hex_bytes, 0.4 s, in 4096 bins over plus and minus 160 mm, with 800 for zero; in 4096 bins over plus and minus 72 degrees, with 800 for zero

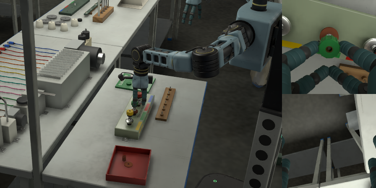R 303 696 2149, 0 100 0, -48 0 -88, 112, tips 19 -66 131, 19 66 131, -19 66 131, -19 -66 131. L 42 879 1565, 0 100 0, -1 0 100, 21, tips 19 19 130, 19 -19 131, -19 -6 127, -19 6 127. Base. Camera 981, 3 47 88, 100 -6 0

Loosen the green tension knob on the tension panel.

80080080080080080000080080080080080080080080080080080080084E8C17FD7F5802259F0A800800800800800800800800800800800800800800800
